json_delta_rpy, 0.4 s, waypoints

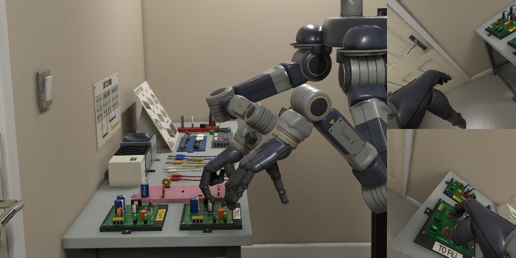R 430 93 872, 1 5 -100, 98 -20 0, 22, tips 15 29 124, 25 66 125, 6 66 125, -10 40 61, -22 39 55. L 401 431 955, 0 0 -100, -100 0 0, 96, tips 15 12 123, 21 -106 124, 4 -106 125, -13 -107 122, -28 -104 102. Base. Camera 692 1740 1339, -12 -98 -17, -99 13 -3

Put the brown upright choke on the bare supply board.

{"right": {"position": {"x": 30.5, "y": -100.4, "z": 7.9}, "rotation": {"roll": -1.0, "pitch": 0.4, "yaw": 25.5}, "thumb": {"thumb_x": 0.1, "thumb_y": -0.5, "thumb_z": 0.0}, "index": {"index_x": -0.9, "index_y": 0.3, "index_z": 0.2}, "middle": {"middle_x": 1.0, "middle_y": 0.0, "middle_z": 0.0}, "ring": {"ring_x": 0.0, "ring_y": 0.0, "ring_z": 3.6}, "little": {"little_x": 0.5, "little_y": -0.1, "little_z": 3.6}}, "left": {"position": {"x": 0.3, "y": -0.6, "z": 0.3}, "rotation": {"roll": 0.1, "pitch": -0.1, "yaw": 0.0}}}
